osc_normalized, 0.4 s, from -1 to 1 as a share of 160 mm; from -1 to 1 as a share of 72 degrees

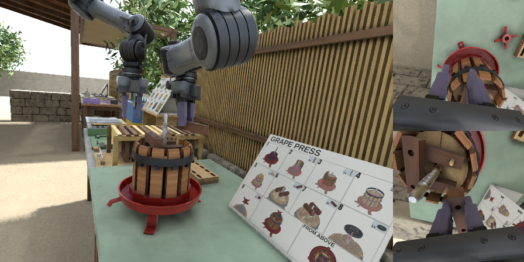R 319 -195 294, -13 -14 -98, 96 -27 -9, 25. L 301 4 297, 0 0 -100, 76 -65 0, 34. Base. Camera -334 -479 396, 92 35 -18, 37 -93 9

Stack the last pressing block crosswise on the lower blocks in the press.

[0.059, 0.295, -0.104, -0.051, -0.047, -0.309, 0.70, 0.000, 0.000, 0.000, 0.000, 0.000, 0.000, 0.27, 0.000, 0.000, 0.000]
